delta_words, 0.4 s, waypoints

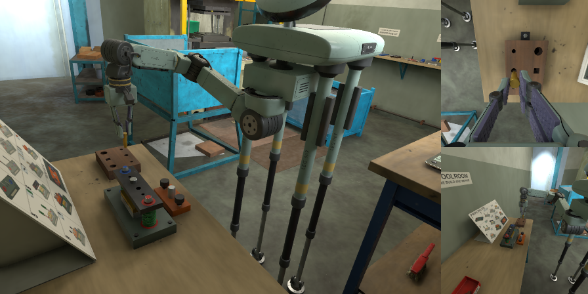R -287 394 871, 0 100 0, -81 0 -58, 16. Base. Camera 523, 3 44 90, 100 -7 0

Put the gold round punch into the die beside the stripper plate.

R right 30 up 50 near 70 tipaway 0 close 4 B500500500
